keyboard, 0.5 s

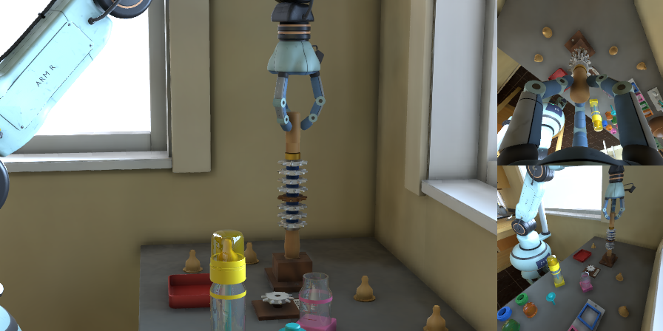R 83 171 1420, 0 100 0, 45 0 -89, 25, tips 0 -20 146, 17 10 146, -19 10 146. Camera 1261, 0 18 98, 100 0 0

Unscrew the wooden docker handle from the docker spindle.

> q62 x15
